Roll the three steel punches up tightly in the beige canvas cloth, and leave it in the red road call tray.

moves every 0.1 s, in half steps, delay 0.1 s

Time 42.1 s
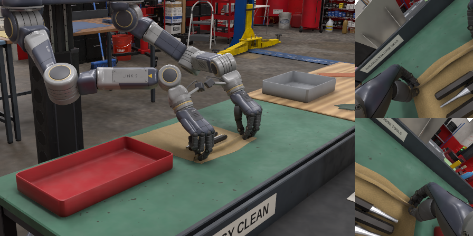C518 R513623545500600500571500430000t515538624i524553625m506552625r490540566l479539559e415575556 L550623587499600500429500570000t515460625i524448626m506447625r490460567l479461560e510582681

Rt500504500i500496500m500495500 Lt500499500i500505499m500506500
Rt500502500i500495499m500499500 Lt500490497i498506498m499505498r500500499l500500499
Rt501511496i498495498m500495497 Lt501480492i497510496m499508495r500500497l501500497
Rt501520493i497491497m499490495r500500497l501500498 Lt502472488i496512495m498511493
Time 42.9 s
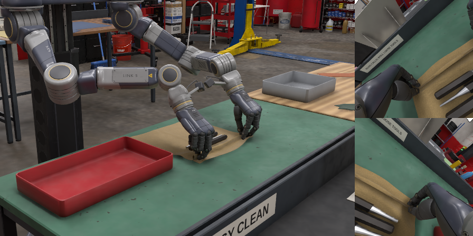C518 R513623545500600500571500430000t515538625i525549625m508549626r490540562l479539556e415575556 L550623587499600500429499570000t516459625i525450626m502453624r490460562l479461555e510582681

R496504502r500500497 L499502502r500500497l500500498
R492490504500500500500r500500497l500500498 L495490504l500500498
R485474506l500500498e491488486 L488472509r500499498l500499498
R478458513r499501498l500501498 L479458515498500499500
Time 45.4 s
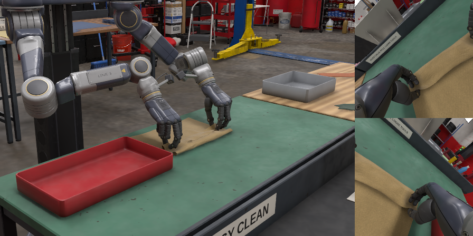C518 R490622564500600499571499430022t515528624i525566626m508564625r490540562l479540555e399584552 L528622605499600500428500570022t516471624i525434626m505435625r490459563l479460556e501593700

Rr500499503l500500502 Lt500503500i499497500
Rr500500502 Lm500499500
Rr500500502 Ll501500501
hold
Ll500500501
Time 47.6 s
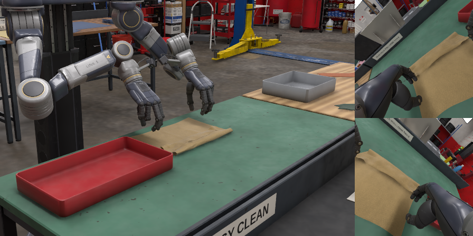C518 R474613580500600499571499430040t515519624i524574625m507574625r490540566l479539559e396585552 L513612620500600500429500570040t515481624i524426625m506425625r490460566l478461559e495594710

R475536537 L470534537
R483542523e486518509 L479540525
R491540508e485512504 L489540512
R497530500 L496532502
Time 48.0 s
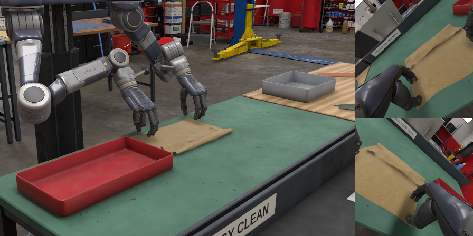C518 R470621586500600499571499430040t515519624i524574625m507574625r490540566l479539559e394589555 L508620627500600499428500570040t515481624i524426625m506425625r490460566l478461559e484598718

R498516499 L498518499
hold
hold
hold
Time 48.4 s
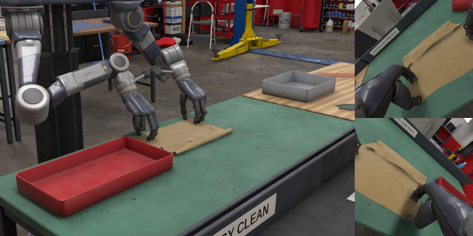C518 R470624586500600499571499430040t515519624i524574625m507574625r490540566l479539559e392590555 L508623627500600500428500570040t515481624i524426625m506426625r490460566l478461559e481599719

R501506498t500503501i500496500m500496500 L501502498t500496500i500504500m500504500
R502506497t500504500i500495500m500495500 L502502497i500505500m500505500
R504506495i500495500m500495500 L504502495t500496500i500505500
R505508494t501506500i500495500m500495500 L505502496t500496500i500505500m500505500
R504508495i500495500m500495500 L505504496t500496500i500505500m500505500
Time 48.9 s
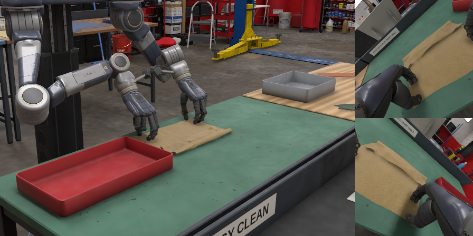C518 R471623586500600500571500430033t515521624i524569625m507569625r490540566l479539559e393590555 L509623626500600500428500570032t515478624i524430625m506430625r490460566l478461559e482599719

R502508494i500495500m500495500 L504504495t500496500i500505500m500505500
R504508495t500505500i500495500m500495500 L504504495t500496500i500505500m500505500
R505508494t500506500i500495500m500495500 L505504496t500496500i500505500m500505500
R505508494t500506500i500495500m500495500 L505504496t500496500i500505500m500505500
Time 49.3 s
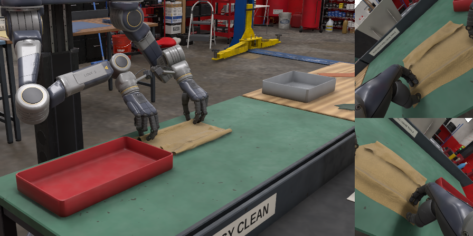C518 R472623585500600500571500430025t515523625i524563625m506563625r490540566l479539559e393590555 L510623626500600500428500570022t515474624i524437625m506436625r490460566l478461559e482599718

R504508495t501506500i500495500m500495500 L506504495t500496500i500505500m500505500
R504508495t501506500i500495500m500495500 L505504494t500495500i500505500m500505500
R505508494t501507500i500495500m500495500 L504504495t500495500i500505500m500505500
R505508494t500507500i500495500m500495500 L505504496t500495500i500505500m500505500
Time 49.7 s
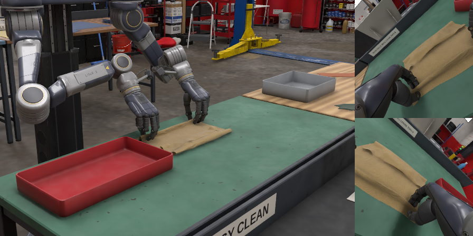C518 R473623584500600500571500430013t515528625i524556625m507557625r490540566l479539559e393590555 L511623624500600500429500570011t515469624i524443625m506443625r490460566l478461559e484599716

R504510495t500507500i500495500m500495500 L505504496t500495500i500505500m500505500
R501510496t500507500i500495500m500495500 Lt500495500i500505500m500505500
Rt501508500i500495499m500495500 Lt500495500i500505499m500505500
Rt501509499 Lt500495500m500505500
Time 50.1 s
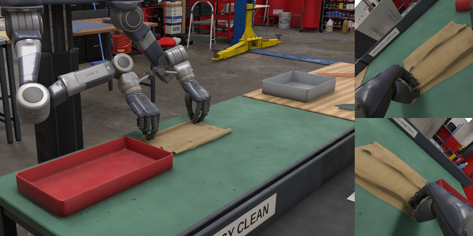C518 R474623583500600500571500430001t514534625i524551626m507550626r490540566l479539559e393589555 L512623624500600500429500570000t515464625i524449626m506449625r490460566l478461559e484599716

Rt500509499
Rt501514496i498495498m499494497r500500499l500500499 Lt501489496i498505498m499505497r500500499l501500499
Rt502522492i496491496m498490495r500500497l500500497 Lt502480492i496510496m499509495r500500497l501500497
Rt503529488i495488495m498487493l501500497 Lt503473489i495513495m498512493
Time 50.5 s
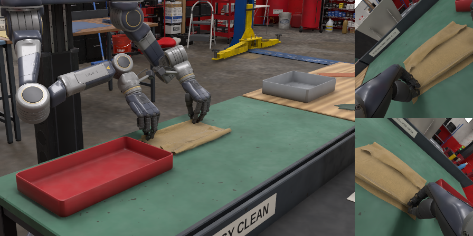C518 R474623583500600500571500430000t515537626i525548625m507549626r490540566l479539559e393589555 L512623624500600500429500570000t515463625i525451625m506452626r490460566l479461559e484599716

Rr500500497 Lr500500497l500500497
Ri496487494m500488493r500500497l501501498 Lr500500497
Rl500500498 Lr500500497l500499498
Rr500500497l500500498 Lr500500497l501499498
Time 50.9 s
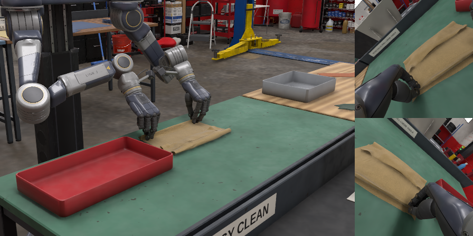C518 R474623583500600500571500430000t514537626i520549625m506547626r491540562l479540556e393589555 L512623624500600500428500570000t515463625i524452625m508452626r490460562l479460556e484599716

Ri502485494l500500498 Lr500499497l501499498
Rr499500497l500501498 Ll500499498
Rl500501498 Lr500499498l500500498
Rr500501498l500501498 Ll500499498
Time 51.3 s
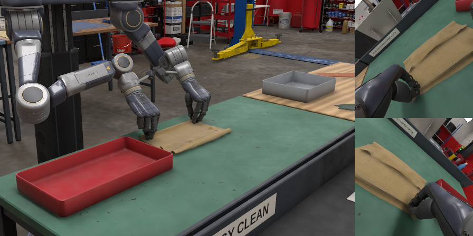C518 R474623583500600500571499430000t516537626i522549625m507547626r490540559l479540553e393589555 L512623624500600500428500570000t515463625i524452625m508452626r491460558l479459553e484599716

R501508498i497487494 L501504498r499499499
R506494492r500501499l500501499 L506492492l500499499
R515476484r499501499 L514476485r499499499e533486482
R522450474e519470484 L521454478r500498499e552476474
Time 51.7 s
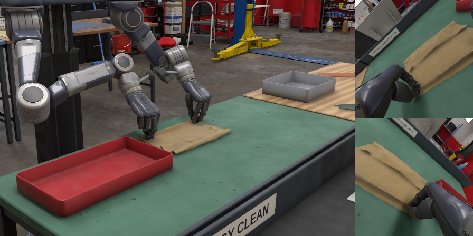C518 R474623582500600500571500430000t516537626i521548625m507547626r490541557l478541551e394589555 L512623623500600500429500570000t515463625i524452625m508452626r490459557l478458551e485599715

R525432469r500502499e527460480 L525436473
R531426465e529458481 L527428470
R534430461e527458483 L529430467
R542442454e525460486 L537440460
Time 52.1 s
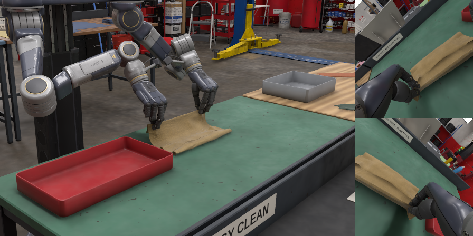C518 R480610575500600499571500430000t515537626i521548625m507546626r490543556l478542551e399581551 L518611617499600500428500570000t515463625i524452625m508452626r490457556l478458551e498592707

R550458445e523462489 L544452453
R557482440 L551468448
R558504438 L554484443
R554524440 L554504443
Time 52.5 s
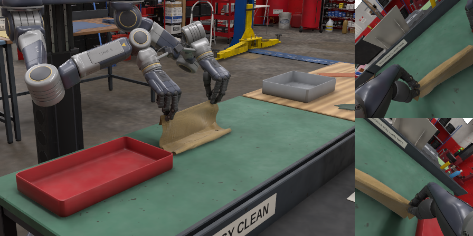C518 R491601564500600500571500430000t515537626i521548625m507546626r490543556l478542551e405573549 L527600607499600500428499570000t515463625i524452625m508452626r490457556l478458551e509583696

R552540444 L555520446
R546554452e513504510 L551538451e509492464
R538560459e512506511 L548550456500500497500
R528558469e510512513 L542556464
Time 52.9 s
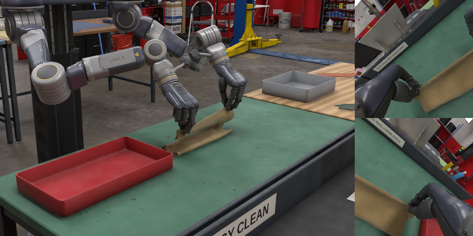C518 R503609552500600500571500430000t515537626i521548625m507546626r490543556l478542551e409573551 L539604594499600500429499570000t515463625i524452625m508452626r490457556l478458551e512579686

R521554478e509514514 L534558471
R515544484e506512512 L527556477
R508532489e506508509 L519550484
R502518494 L513540490
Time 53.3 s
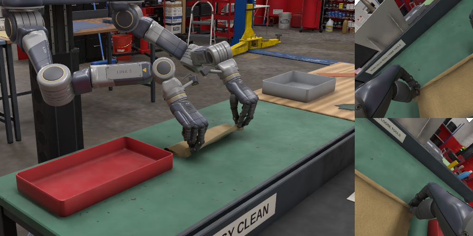C518 R509620546500600500571500430000t516537626i521548625m507546626r490543556l478542551e411575553 L547615587499600500429499570000t515463625i524452625m508452626r490457556l478458551e512580681

L508528493
L504516498
hold
hold
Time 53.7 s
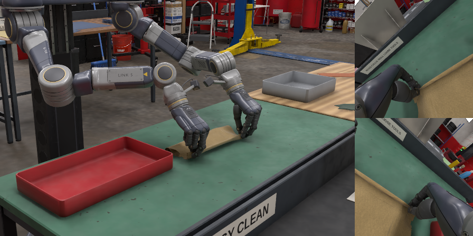C518 R509622545500600499571500430000t516537626i521548625m507546626r490543556l478542551e411575554 L549622584500600500429500570000t515463625i524452625m508452626r490457556l478458551e510582679

hold
Rt502523490i499490496m499494495r500500501 Lt502478491i497508497m497507495r500500501l500500501
Rt500503497i503509502m500512500r500498503l500499501 Lt500498498i501488503m499490500r500502503l501502504
Rt499479499i503527502m501535502r500499505l500499504 L497496500t500521500i502469503m500468502r500503506l501503507
Rt499469500i502535500m500536501r500498505l501498505 Lt500531500i501468501m500467501r500501505l500502504
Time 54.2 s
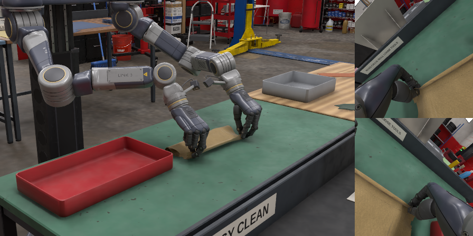C518 R509622545500600499571499430000t516538625i523550626m507549625r490542557l478542551e411575554 L549622585500600500429500570000t515462624i524450626m506450625r490458557l478459552e510582679

Rt499472500i500528499m499523499r500499504 L498498499i499475497m499478499r500500503
Ri499514498m499510498l500500502 Li498487497m499489498r500500502l500500502
R499498502t500496499r500500502l500500502 L497498500r500500502
Rr500500502 Lr500500502
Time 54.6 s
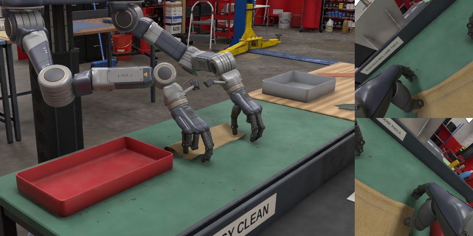C518 R509622545500600499571499430061t515508624i524585626m506584626r490541563l479540556e411576554 L549622584500600500429500570060t515491625i524416626m506417626r490459563l478461557e510582679

Rr500500502l500500502 Lr500500502l500500502
Rr500500502
Rl500500501
R497496500 L497496500r500500501l501500500
R497488500 L497488500
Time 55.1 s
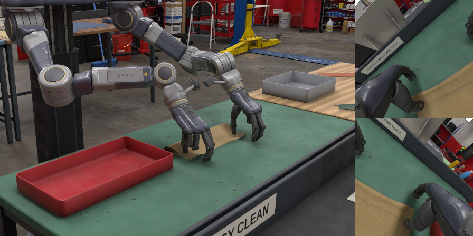C518 R509622545500600499571499430063t515507624i524586625m506586625r490541566l478540559e411575554 L549622584500600500429500570064t515493624i524414625m506414625r490459565l478461560e511582679

R497474500l501499501 L497472500
R496462502 L496462502
R492458507 L492456507
R485464514 L484464515
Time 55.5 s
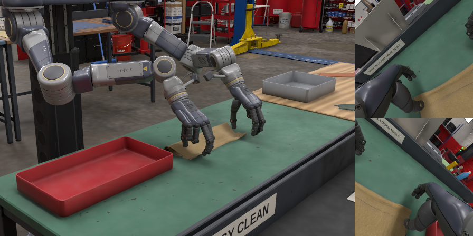C518 R509616545500600499571499430063t515507624i524586625m506586625r490540566l479539560e411574553 L549616585500600500429500570064t515493624i524414625m506414625r490459566l479461560e511581679

R475478521 L472478524
R468490526e483504493 L467492531e495508526
R466498532e482508494 L465496531e493510530
R466500532e481512496 L463500533e490514527
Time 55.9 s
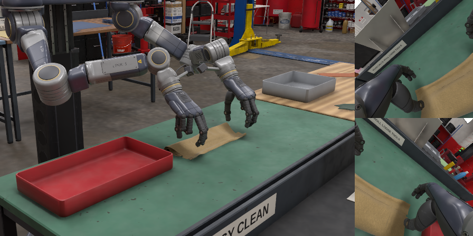C518 R504612550500600499571499430064t515507624i524586625m506586625r490540566l479539560e409574551 L544612590500600500429500570064t515493624i524414625m506414625r490459566l479461560e511581683

R467500531e482514497 L463502533e488518526
R466502529e484512498 L466500532e488516526
R469502529 L466500529e488514523
R476500522 L475500521
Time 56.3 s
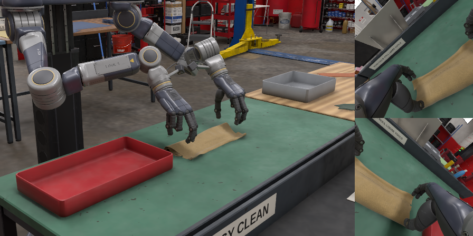C518 R497613557500600499571499430064t515507624i524586625m506586625r490540566l479539560e405577550 L537612597500600500428500570064t515493624i524414625m506414625r490459566l479461560e509585690

R487500510 L487500510
hold
hold
hold
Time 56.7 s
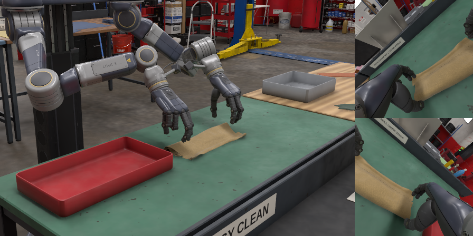C518 R495613559500600499571499430064t515507624i524586625m506586625r490540566l479539560e403578550 L534612599500600500429500570064t515493624i524414625m506414625r490459566l479461560e507586693

R499518502 L498518499
R500536500 L498536499
R498542499 L498542499
R498536499 L500538500
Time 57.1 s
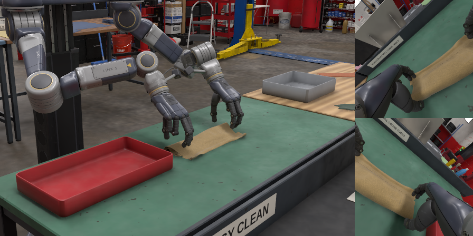C518 R495618559500600499571500430064t515507624i524586625m506586625r490540566l479539560e403580551 L534618599500600500429500570064t515493624i524414625m506414625r490459566l479461560e506588693

R497530500 L499530502
R497522500 L498522503
R497512500 L497512500
hold
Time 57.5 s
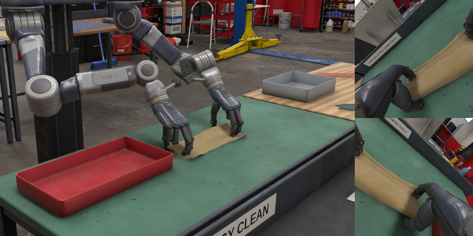C518 R495624559500600499571499430063t515507624i524586625m506586625r490540566l479539560e401583553 L535623599500600500429500570064t515493624i524414625m506414625r490459566l479461560e503591693

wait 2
R500504500t500507500i500494500m500495500 Lt500495500i500505500m500505500
R501504498 L500502500
R501504498i500494500 L501502498t500495500i500505500m500505500
R500504497t500505500i500495500m500496500 L501502498t500496500i500505500m500504501
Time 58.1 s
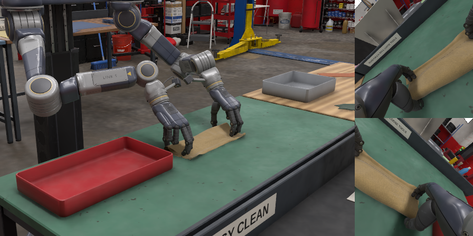C518 R496624559500600499571499430057t515510624i524582625m506583625r490540566l479539560e402583553 L535623599500600499429501570058t515490624i524417625m506418625r490459566l479461560e503591693

R500504497t500505500i500495500m500496500 L501502498t500496500i500505500m500504501
R501504498i500495500m500496500 L500502497t500496500i500505500m500505500
R501504498t500505500i500495500m500496500 L500502497t500496500i500505500m500505500
R501504498i500496500m500496500 L501502498t500496500i500505500m500505500
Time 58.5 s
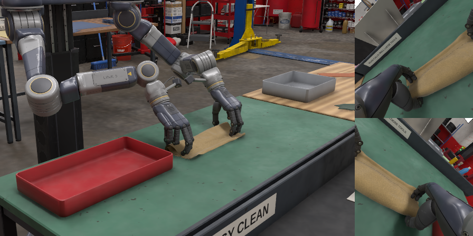C518 R496624558500600499571499430049t515514624i524577625m506578625r490540566l479539560e402583553 L535623598500600499429501570048t515485624i524422625m506423625r490459566l479461560e503591693

R501504498t500505500i500496500m500496500 L501502498t500496500i500505500m500504500
R501504498i500496500m500496500 L500502497t499496500i500505500m500504500
Rt500505500i500496500m500496500 L500502497t499496500i500505500m500504500
R501504498i500496500m500496500 L500502497t500495500i500505500m500504500
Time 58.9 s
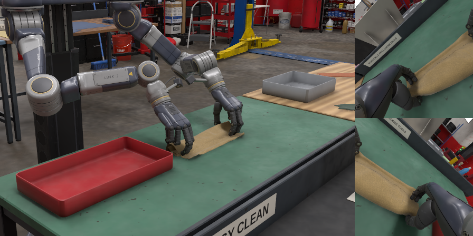C518 R497624558500600499571499430041t515516624i524572625m506573625r490540566l479539560e402582553 L536623598500600500429501570038t515481625i524428625m506429625r490459566l479461560e504591692

Rt500505500i500496500m500496500e502494497 L500502497t500495500i500504500m500504500
R500504497i500496500m500496500 L501502498t500495500i500504500m500504500
R501504496t501505500i500496500m500496500 L501502498t500494499i500504500m500504500
Rt501506500i500496500m500496501 L502502497t500494499i500504500m500504500
